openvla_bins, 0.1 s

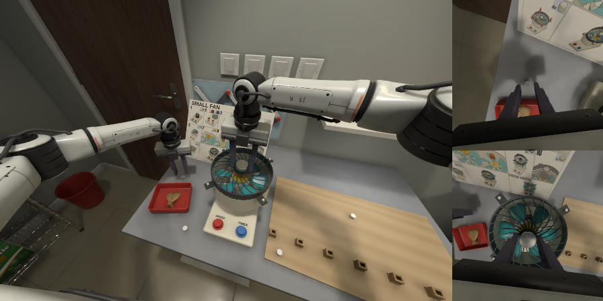R 54 51 515, 0 74 67, 96 19 -22, 51. L -204 97 685, 0 74 67, 99 -10 12, 34. Base. Head 10 42. Camera 585, 0 -74 -67

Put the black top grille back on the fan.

128 128 128 128 128 128 139 128 128 128 128 128 128 68 128 128 128 128 128
